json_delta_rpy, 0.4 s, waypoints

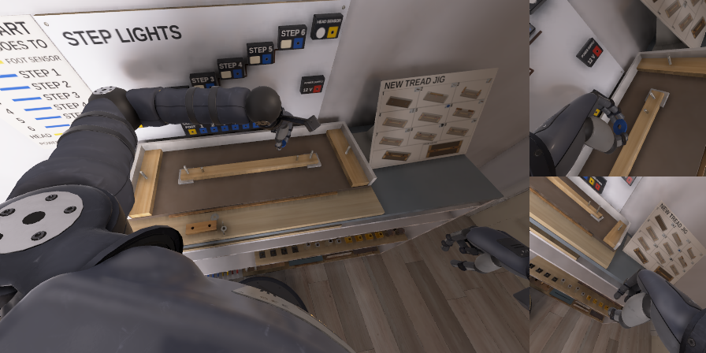R 397 -313 993, 0 0 -100, 84 55 0, 8, tips 15 30 125, 15 63 126, 6 43 74, -10 40 66, -21 39 59. L 517 170 1030, 0 0 -100, -100 -5 0, 23, tips 15 -27 124, 24 -65 125, 6 -67 125, -10 -42 56, -22 -42 51. Base. Head 26 56. Camera 114 31 1470, 50 25 -83, 44 -90 0

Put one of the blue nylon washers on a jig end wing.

{"right": {"position": {"x": -0.1, "y": 0.0, "z": 0.0}, "rotation": {"roll": 0.0, "pitch": 0.0, "yaw": -0.1}, "grip": 0.09, "thumb": {"thumb_x": 0.0, "thumb_y": 0.1, "thumb_z": 0.0}, "index": {"index_x": -0.2, "index_y": 0.4, "index_z": 0.0}, "middle": {"middle_x": -0.1, "middle_y": 0.1, "middle_z": -0.1}, "ring": {"ring_x": 0.0, "ring_y": 0.0, "ring_z": -0.5}, "little": {"little_x": -0.2, "little_y": 0.5, "little_z": -0.5}}, "left": {"position": {"x": 88.4, "y": -118.4, "z": -7.3}, "rotation": {"roll": 0.2, "pitch": -0.1, "yaw": 18.9}, "grip": 0.09, "thumb": {"thumb_x": 1.5, "thumb_y": -10.5, "thumb_z": -2.9}, "index": {"index_x": -0.6, "index_y": 4.6, "index_z": -1.2}, "middle": {"middle_x": -0.1, "middle_y": 4.9, "middle_z": -1.6}, "ring": {"ring_x": 0.3, "ring_y": 0.2, "ring_z": 0.0}, "little": {"little_x": 0.7, "little_y": 0.8, "little_z": 0.7}}, "head": {"pan": -0.2, "tilt": 0.0}}
